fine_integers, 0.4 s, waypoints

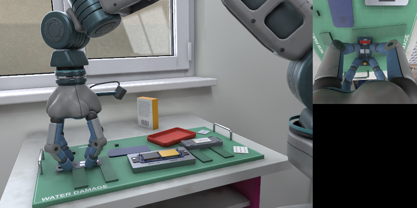R 409 397 30, -1 0 -100, -82 57 1, 40, tips 0 -29 158, 30 0 158, 0 30 158, -29 0 158. Camera -116 274 246, 98 -9 -20, -10 -99 -3
40921,39741,3026,14585,-27786,-83,3994,0,-2895,15769,3004,0,15756,0,2999,15761,-2911,0,15786

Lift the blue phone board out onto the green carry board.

40947,39714,2954,14595,-27802,-104,4896,0,-3490,15759,3406,0,15757,0,3412,15762,-3412,0,15780
